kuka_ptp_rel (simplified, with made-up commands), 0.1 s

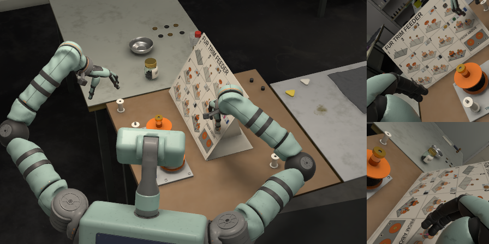R joints 109 66 -44 105 113 -107 74, 614 -130 168, 0 1 -100, 92 40 0, 41, tips 13 12 104, 17 66 106, 3 66 105. L joints 120 81 -52 87 141 -105 30, 610 244 252, -1 0 -100, -71 71 0, 81, tips 13 11 103, 18 -89 104, 4 -89 106. Torso joints 43. Base. Camera -739 -252 1428, 72 12 -68, 17 -99 0

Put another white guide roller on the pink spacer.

R: PTP_REL {A1 -0.02, A2 -0.03, A3 0.00, A4 -0.06, A5 -0.03, A6 0.01, A7 -0.05}
R: GRIP(41.1)
L: PTP_REL {A1 -0.88, A2 -0.85, A3 -0.03, A4 -1.11, A5 -1.21, A6 0.84, A7 -1.07}
L: GRIP(72.1)
L: SET_thumb({thumb_x 0.0, thumb_y -7.5, thumb_z 0.5})
L: SET_index({index_x 0.0, index_y 5.0, index_z 0.5})
L: SET_middle({middle_x 0.0, middle_y 5.1, middle_z -0.5})
